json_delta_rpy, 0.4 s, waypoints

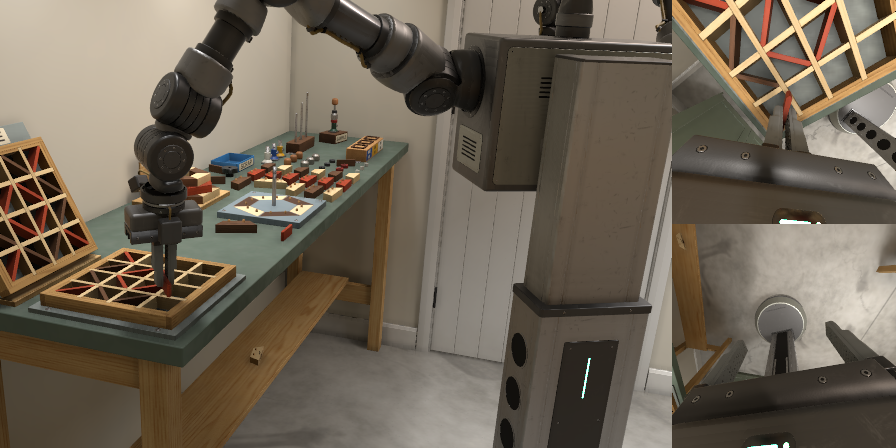R 367 -121 303, 0 0 -100, 0 -100 0, 110. L -109 732 73, 8 3 -100, 31 -95 0, 6. Base. Camera -1171 665 505, 93 -18 -30, -18 -98 5

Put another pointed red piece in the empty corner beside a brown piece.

{"right": {"position": {"x": 0.5, "y": 0.2, "z": -0.1}}, "left": {"position": {"x": -8.3, "y": 4.0, "z": -13.8}, "rotation": {"roll": 0.1, "pitch": 0.2, "yaw": 0.0}, "grip": 0.00}}
